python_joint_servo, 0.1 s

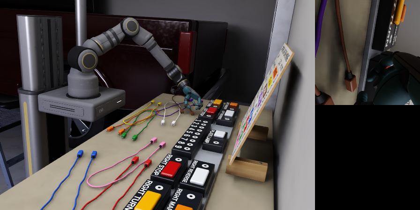R joints -64 53 -23 88 -55 41 56, 504 245 29, 20 -69 -69, 93 36 -9, 11, tips 14 23 91, 15 56 91, 5 37 63. Torso joints 566. Base. Camera 783 -1014 432, -33 90 -29, 93 36 6
arm.servo_j([-1.114, 0.925, -0.406, 1.543, -0.957, 0.713, 0.971])
arm.gripper.move(0.011)
arm.move_thumb(0.014, 0.023, 0.091)
arm.move_index(0.015, 0.056, 0.091)
arm.move_middle(0.005, 0.037, 0.063)
torso.move(0.566)
base.move(0.000, 0.000, 0.000)

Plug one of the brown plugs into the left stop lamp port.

arm.servo_j([-1.120, 0.991, -0.415, 1.529, -0.976, 0.676, 1.027])
arm.move_thumb(0.014, 0.022, 0.091)
arm.move_index(0.014, 0.056, 0.091)
arm.move_middle(0.005, 0.036, 0.062)
